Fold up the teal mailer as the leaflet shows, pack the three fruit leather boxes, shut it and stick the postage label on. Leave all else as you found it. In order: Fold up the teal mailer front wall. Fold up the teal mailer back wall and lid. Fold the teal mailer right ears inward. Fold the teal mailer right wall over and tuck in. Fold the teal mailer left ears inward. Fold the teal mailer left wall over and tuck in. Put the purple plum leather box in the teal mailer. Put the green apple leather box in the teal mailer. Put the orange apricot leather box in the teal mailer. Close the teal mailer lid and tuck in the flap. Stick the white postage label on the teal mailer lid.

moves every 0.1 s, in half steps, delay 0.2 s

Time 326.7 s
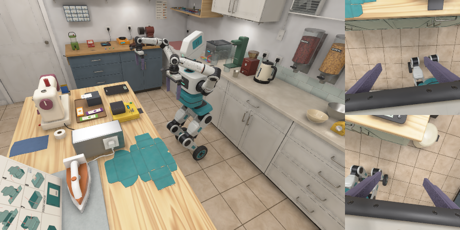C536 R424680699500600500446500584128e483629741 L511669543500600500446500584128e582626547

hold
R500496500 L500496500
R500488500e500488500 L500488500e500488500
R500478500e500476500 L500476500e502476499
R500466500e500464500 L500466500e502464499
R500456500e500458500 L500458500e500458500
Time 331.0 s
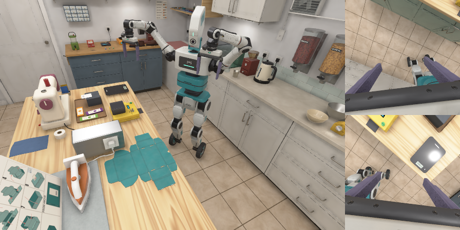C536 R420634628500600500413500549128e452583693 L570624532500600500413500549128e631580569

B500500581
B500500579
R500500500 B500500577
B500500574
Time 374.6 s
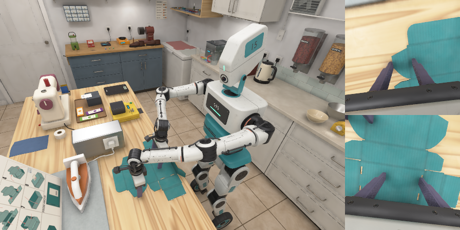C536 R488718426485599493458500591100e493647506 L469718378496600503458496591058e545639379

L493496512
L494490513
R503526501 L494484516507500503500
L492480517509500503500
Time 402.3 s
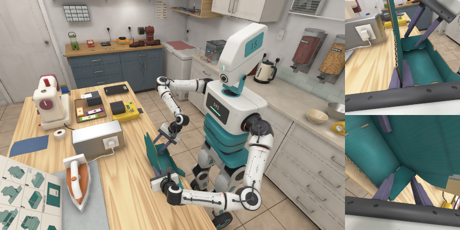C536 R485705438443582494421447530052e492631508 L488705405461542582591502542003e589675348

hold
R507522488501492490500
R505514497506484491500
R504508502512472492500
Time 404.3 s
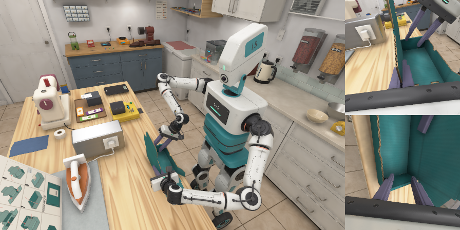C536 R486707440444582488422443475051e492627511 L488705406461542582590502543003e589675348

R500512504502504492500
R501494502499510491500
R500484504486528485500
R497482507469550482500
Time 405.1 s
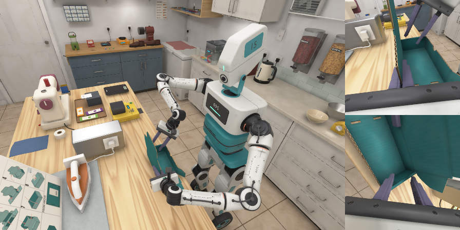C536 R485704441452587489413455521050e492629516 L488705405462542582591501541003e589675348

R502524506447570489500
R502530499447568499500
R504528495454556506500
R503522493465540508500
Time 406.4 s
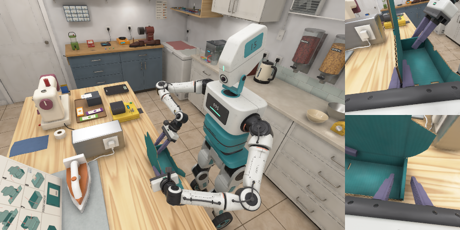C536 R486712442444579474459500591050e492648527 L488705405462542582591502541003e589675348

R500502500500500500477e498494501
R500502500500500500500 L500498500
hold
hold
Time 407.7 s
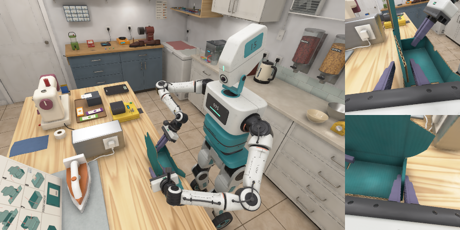C536 R486712442444579475459500591009e491647526 L488705405462542582591501541045e589675348

hold
L506486484
L514470467
L520454449
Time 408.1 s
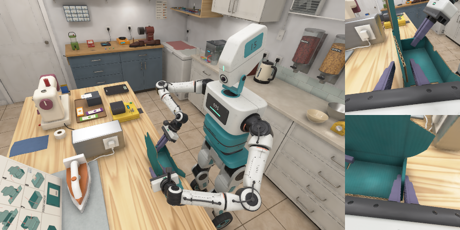C536 R486712442444579475459500591009e491647526 L489705405462542582591501541045e589675348

L523446440502502499500
L515446438
L499456443501500497500
L472476456e464476504
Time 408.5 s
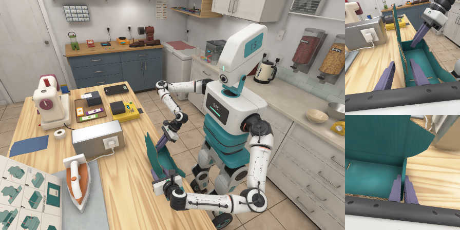C536 R486712442444579475459500591009e491647526 L493696395462542582591501541045e593671344

L451490468e441480516
L446498475e439486523
L460498478e450488518
L494498480e491494501
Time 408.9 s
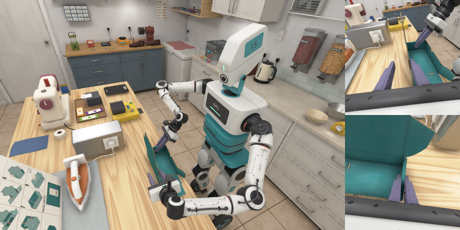C536 R486712442444579475459500591009e491647526 L488690385463542583591500541046e586666344

L530496481e534500483
L565492475e568502468
L580488470502496496460e584498465
L569494475512474471460
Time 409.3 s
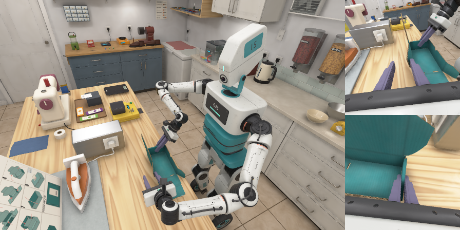C536 R486712442444579475459500591009e491647526 L486689380463543583591500541045e583664345

L546500482524450444460
L524506489529436431500
L512510492531432426500
L508512495532432425476e541460486
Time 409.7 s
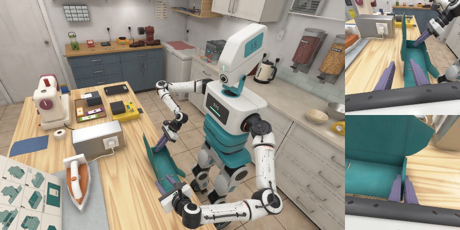C536 R486712442444579475459500591009e491647526 L500688375456544578578477558045e603663338

L508512495531432426500e527454487
L507520496521434432500e515460490
L502530499510436439500e503466493
L483550506495448458500e476486499
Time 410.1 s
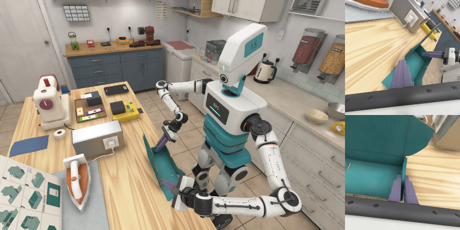C536 R486712442444579475459500591009e491647526 L503690373447556563516433573000e614654335

L457578518477470479500e447510506
R498502501 L452588533476486492500e435520511
L464576540484496498500
L495552548489500498500
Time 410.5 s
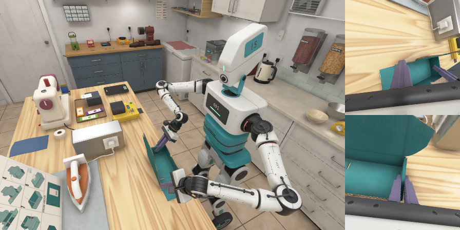C536 R486712442444579475459500591009e491647526 L499702375447575541468438572000e608652334

L528528555483500492500
L537512564475502483500
L522506567467504474500
L501506564463504472500
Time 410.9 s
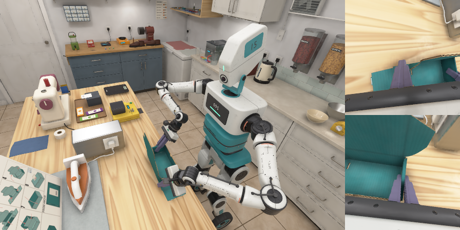C536 R486712442444579475459500591009e491647526 L497713385449581530465449578000e600654336

L485502555466502477500
L480500546473502484500
L476500532482502490500
L481500519490500495500
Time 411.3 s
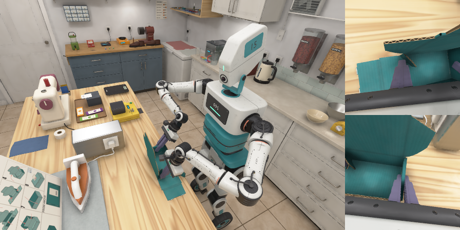C536 R486712443444579475459499591009e491647526 L498714398466594508459477589000e579652344

hold
L506490501501502502500
L518474498507502503500e520486483
L538450497509516499500e535474470
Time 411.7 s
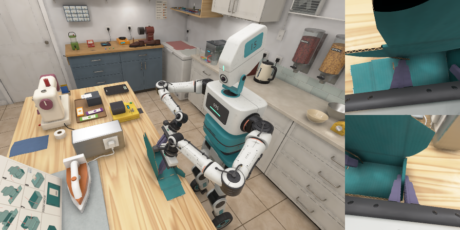C536 R486712443444579475459500591009e491647526 L495714403470595499459488590000e568651351

L560428497508540495540e551464460
L574424500506562494540
L582440502501578494540
L583466504498586497540
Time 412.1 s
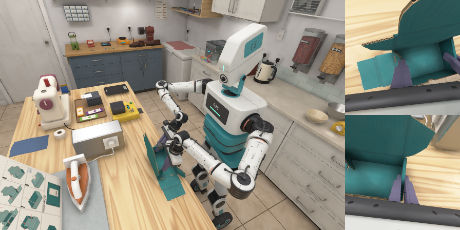C536 R486712442444579475459500591009e491647526 L503704403471595508472483595000e576646345

L581488505496590500540
L580500506493590504520
L580504506493588504500
L580510506493586504500
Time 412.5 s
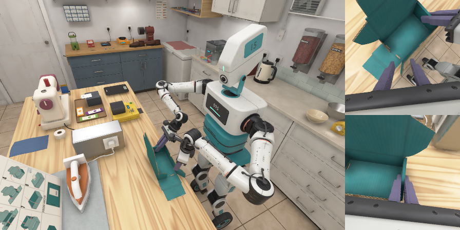C536 R486712442444579475459500591009e491647526 L520695403482596522532485593055e587643339

L579518504493586504500e532502491
L562546503495566503500e527512494
L535586503498536501500e521532499
L496586491498514504500e510532501
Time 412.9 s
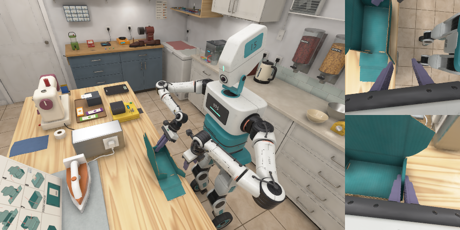C536 R486712442444579475459500591009e491647526 L538697405493597525584492554057e595644336

L456550471495502508500
L430520464494496509500
L418508469494496509500
L422502490491498504500
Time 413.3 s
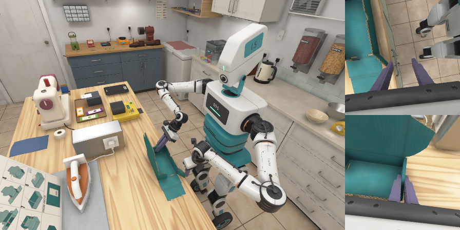C536 R486712442444579475459500591009e491647526 L538712402494597523592496540056e598650336

L434500516487498499500
L448500538487498499500
L465500549489500498500
L479500549491500497500
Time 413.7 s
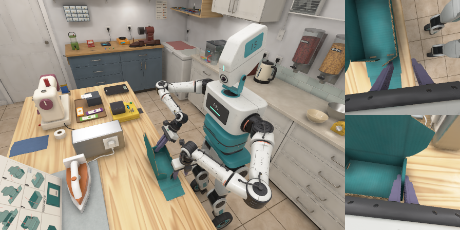C536 R486712442444579475460500592009e491647526 L522714400492598517591501541056e585651340

L485500543493500497460
L490500528494500499460
L496500512497500499460
hold
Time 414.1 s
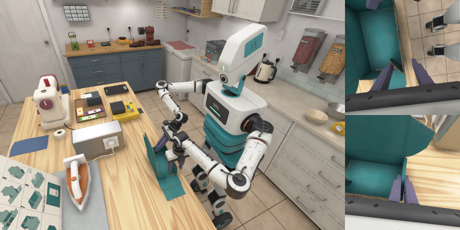C536 R486712442444579475459500591009e491647526 L516714410494599510591501541057e571651349

L500500500501500502460
L500500500501500502467
hold
hold
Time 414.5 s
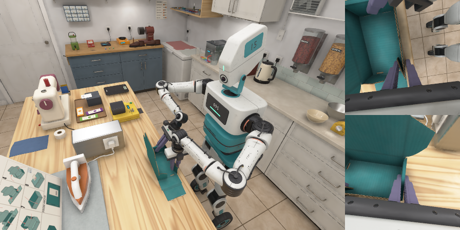C536 R486712442444579474458500591009e491647526 L515713412494599508591502541016e569651350

hold
hold
L490494495495500508540e501488497
L479486490492500517540
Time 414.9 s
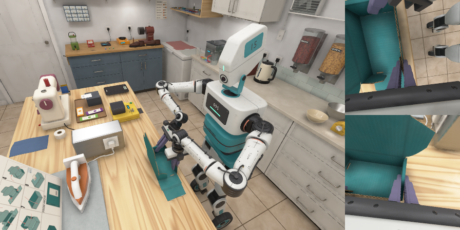C536 R486712442444579475459500591009e491647526 L515713412493599509591502542008e569651350

L471480488491498523540
L474480488492498524540
L484488494494498516529
L495494496498498504500
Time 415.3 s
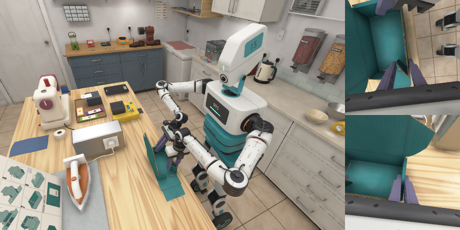C536 R486712442444579475459500591009e491647526 L511710410481598503589516542047e570648349

L511482495504494495500
L526464488510484494490
L529444472519458493500
L526438452525432491500
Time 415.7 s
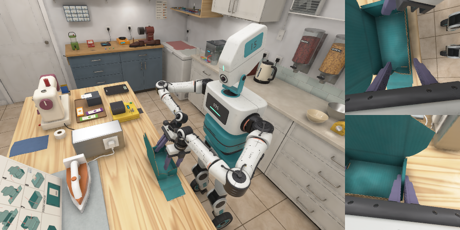C536 R486712442444579475459500591009e491647526 L512707409479598502587518546067e571647348

L517464441523420488500
L507498436518416484500e536498482
L500518433514414481500e526502488
L497524433513412480500e522506490
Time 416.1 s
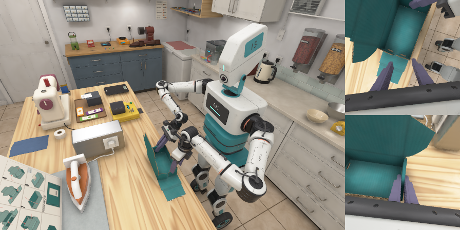C536 R486712442444579475459500591009e491647526 L517697398483598509554502584057e581644342

L498526435513414480500e521508491
L498526437511418481500e521508491
L498522449509432485500e511504495
L498514463505450490500
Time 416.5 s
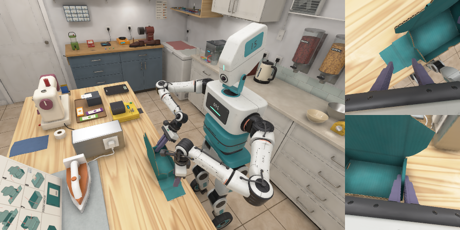C536 R486712442444579475459500591009e491646526 L516703383491599511490488599057e586645339

L500506481502474496500
L501502494
L500500500500500500500
hold
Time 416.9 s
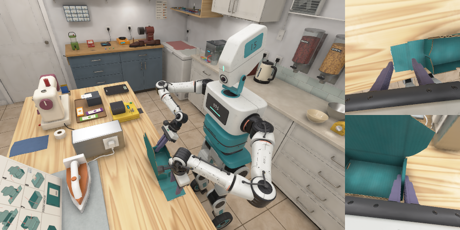C536 R486712442444579475459500591009e491647526 L516705377494599513459486590057e589646338

L500504500
L502516496496500498500
L505532492493500497500
L503546491491500497500
L503552491491500497500
